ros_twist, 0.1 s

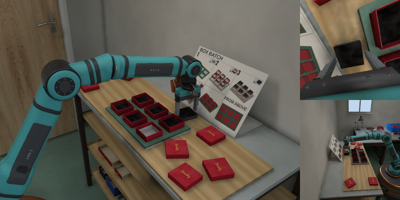R 912 109 43, 0 0 -100, -100 -9 0, 88. Camera 348 -932 780, 30 81 -50, 94 -34 0

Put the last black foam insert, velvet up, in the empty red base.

twist: {linear: {x: 0.007, y: -0.007, z: -0.003}, angular: {x: 0.00, y: 0.00, z: 0.00}}
gripper: {position: 0.088}
